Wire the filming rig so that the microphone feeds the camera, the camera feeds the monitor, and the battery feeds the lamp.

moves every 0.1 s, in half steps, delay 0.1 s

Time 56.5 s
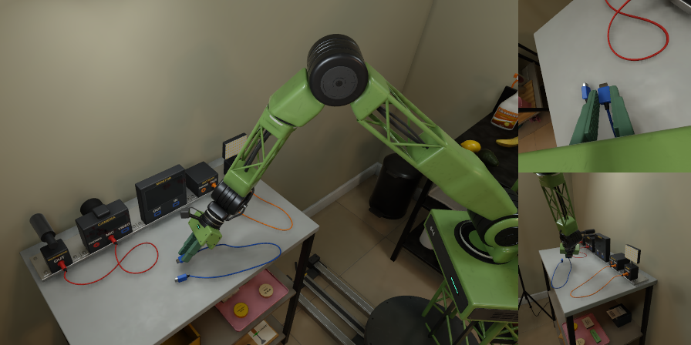C541 R459745425446574460456516589019e549597448

R501496520509522482500
R502498522510524485500
R502496522512526486500
R501496530513528488500
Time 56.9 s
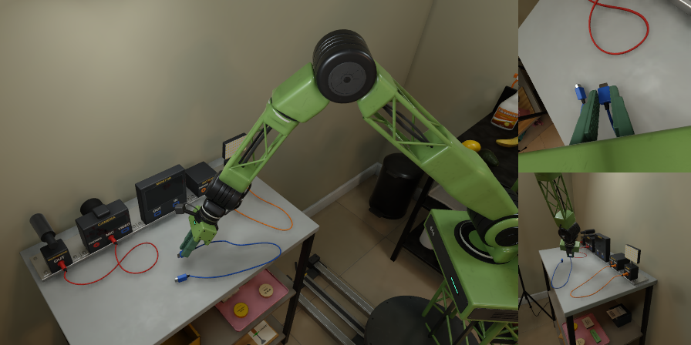C541 R460744429452583473474516595019e552594445

R500498543515532491500
R500500554515536495500
R498502558515538500500
R499502560516538502500
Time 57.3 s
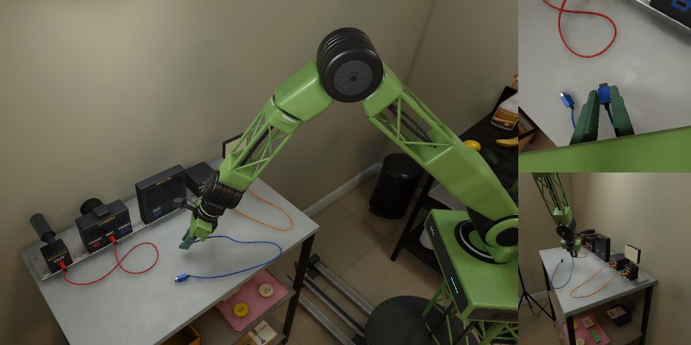C541 R459743438453588493497507600019e554592443

R499502560516538502500
R500500558517540507500
R500500558519544512500
R498498553521544517500
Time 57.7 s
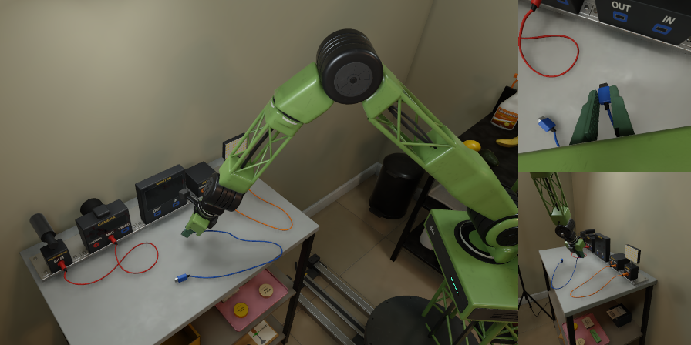C541 R459743451452586516526496597019e553592442

R495498550521544523500
R494496547518544529500
R491496548518542535500
R488498547518538542500
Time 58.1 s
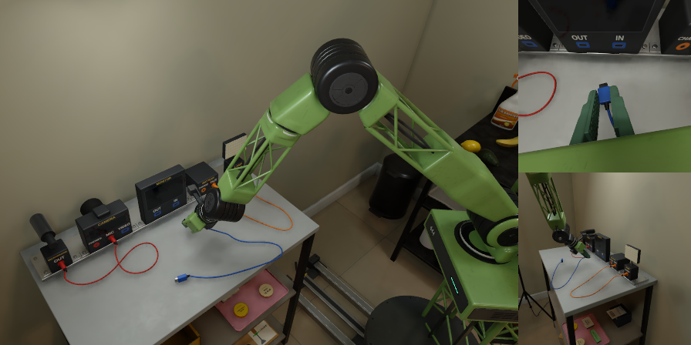C541 R458743461449576540553491584019e550596437

R481504546514528534500
R478510545509516521500
R478512539503506510500
R481512527
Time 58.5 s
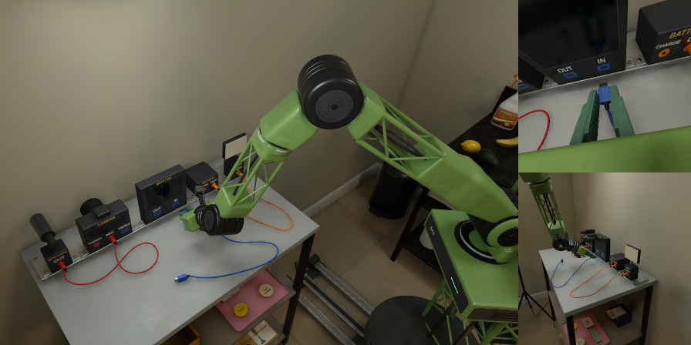C541 R454743472444556561573499568019e544605436

R488508514
R496504505500500500500
hold
hold
